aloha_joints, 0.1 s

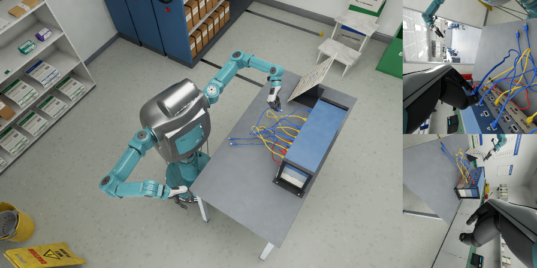R joints 100 70 -63 108 108 -64 -63, 515 -270 1190, 65 0 -76, 1 100 1, 14, tips 15 26 124, 15 68 126, 6 44 74. L joints 88 111 -65 105 133 -68 -98, 376 498 1129, 59 12 -80, -20 98 1, 2, tips 17 -35 124, 16 -59 126, 7 -45 62. Torso joints 299. Base. Camera 954 -394 2526, -45 27 -85, 62 78 -9
[1.534, 1.937, -1.141, 1.836, 2.317, -1.184, -1.715, 0.02, 0.017, -0.035, 0.124, 0.016, -0.059, 0.126, 0.007, -0.045, 0.062, 1.742, 1.220, -1.104, 1.888, 1.879, -1.122, -1.091, 0.15, 0.015, 0.026, 0.124, 0.015, 0.068, 0.126, 0.006, 0.044, 0.074, 0.299, 0.000, 0.000, 0.000]

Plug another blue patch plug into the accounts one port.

[1.511, 1.920, -1.269, 1.766, 2.309, -1.063, -1.798, 0.00, 0.018, -0.057, 0.115, 0.020, -0.036, 0.116, 0.007, -0.045, 0.062, 1.743, 1.219, -1.104, 1.887, 1.878, -1.123, -1.090, 0.15, 0.016, 0.027, 0.124, 0.015, 0.067, 0.125, 0.006, 0.044, 0.074, 0.299, 0.000, 0.000, 0.000]
